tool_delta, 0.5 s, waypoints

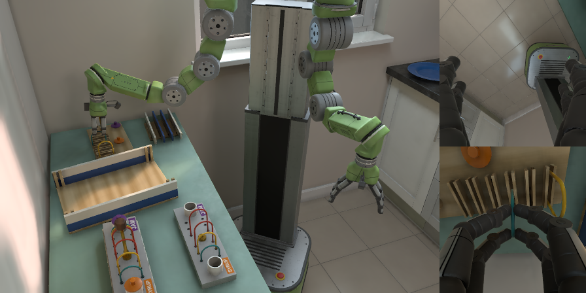R -519 867 1445, -14 99 -4, 30 0 -95, 0, tips 18 -8 146, 18 8 146, -18 8 147, -18 -8 146. L 422 846 970, 0 100 0, -93 0 36, 126, tips 18 74 147, 18 -74 147, -18 -74 147, -18 74 147. Base. Camera 974, -1 55 84, 100 1 0

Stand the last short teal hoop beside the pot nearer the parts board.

R517566428499500499499t500506497i500490496m500490496r500510496 L500500500500500500500 B500500500
